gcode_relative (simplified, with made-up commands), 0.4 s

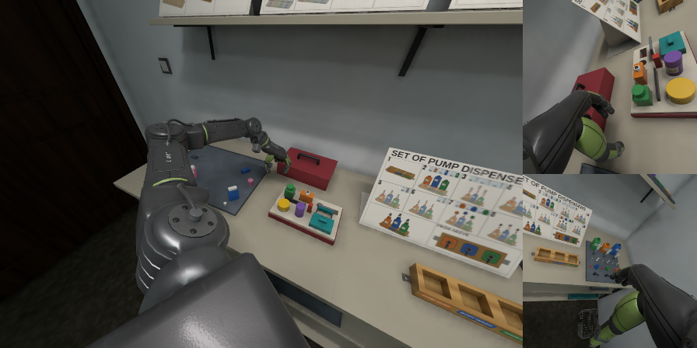R 333 -334 464, -1 0 -100, 100 0 -1, 96, tips 15 -12 123, 21 106 124, 4 106 125, -13 107 122, -28 104 102. L 438 535 106, 1 -1 -100, -87 50 -1, 51, tips 15 -14 124, 24 -80 125, 6 -80 125, -10 -40 66, -22 -39 59. Base. Head 58 40. Camera 67 73 589, 41 64 -65, 85 -53 0

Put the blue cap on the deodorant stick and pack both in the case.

T1 G91 G1 X0.0 Y0.4 Z0.1
T2 G91 G1 X-41.2 Y102.9 Z-13.5 A0.1 B0.2 C18.9 S51.8
